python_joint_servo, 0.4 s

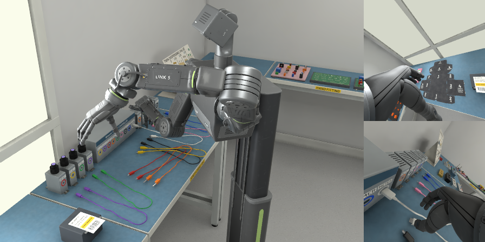R joints 17 8 76 84 -42 -70 59, 192 -656 881, 7 -6 -100, -66 -75 0, 30, tips 12 18 104, 20 61 106, 6 61 106, -8 33 55, -18 33 50. L joints -25 133 40 109 101 -58 50, 518 234 1348, 0 0 -100, -100 0 0, 81, tips 13 10 103, 18 -89 104, 3 -90 105, -11 -90 102, -24 -88 86. Torso joints 881. Base. Camera 580 1213 1896, -26 -85 -46, -96 29 1
right.servo_j([0.289, 0.137, 1.333, 1.472, -0.736, -1.230, 1.030])
right.gripper.move(0.030)
right.move_thumb(0.012, 0.018, 0.104)
right.move_index(0.020, 0.061, 0.106)
right.move_middle(0.006, 0.061, 0.106)
right.move_ring(-0.008, 0.033, 0.055)
right.move_little(-0.018, 0.033, 0.050)
left.servo_j([-0.433, 2.324, 0.706, 1.895, 1.764, -1.016, 0.877])
left.gripper.move(0.081)
left.move_thumb(0.013, 0.010, 0.103)
left.move_index(0.018, -0.089, 0.104)
left.move_middle(0.003, -0.090, 0.105)
left.move_ring(-0.011, -0.090, 0.102)
left.move_little(-0.024, -0.088, 0.086)
torso.move(0.881)
base.move(0.000, 0.000, 0.000)

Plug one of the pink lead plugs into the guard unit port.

right.servo_j([0.234, 0.115, 1.341, 1.548, -0.633, -1.214, 0.899])
right.gripper.move(0.022)
right.move_thumb(0.013, 0.021, 0.104)
right.move_index(0.020, 0.057, 0.106)
right.move_middle(0.005, 0.058, 0.105)
right.move_ring(-0.008, 0.034, 0.056)
right.move_little(-0.017, 0.033, 0.050)
